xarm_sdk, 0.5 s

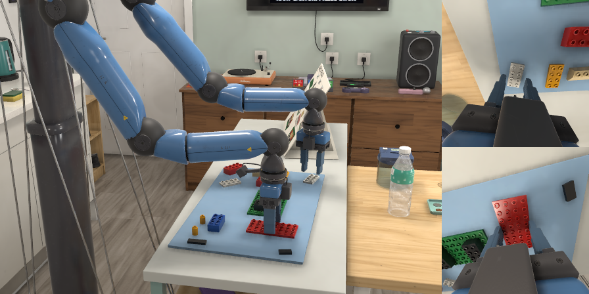R 562 -109 29, 0 0 -100, -4 -100 0, 57. L 623 250 49, 0 0 -100, -97 25 0, 40. Base. Camera 783 -1384 700, -25 91 -33, 96 26 -2
right.set_servo_cartesian([561.9, -108.8, 28.6, -179.9, 0.0, -2.1])
right.set_gripper_position(513)
left.set_servo_cartesian([623.3, 250.5, 49.3, -180.0, 0.2, -104.6])
left.set_gripper_position(358)
base.move(0.0, 0.0, 0.0)

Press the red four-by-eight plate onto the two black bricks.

right.set_servo_cartesian([553.8, -77.0, 71.8, -179.9, -0.1, 17.2])
right.set_gripper_position(414)
left.set_servo_cartesian([623.4, 250.4, 49.1, -180.0, 0.2, -104.6])
base.move(0.2, -0.2, 0.0)
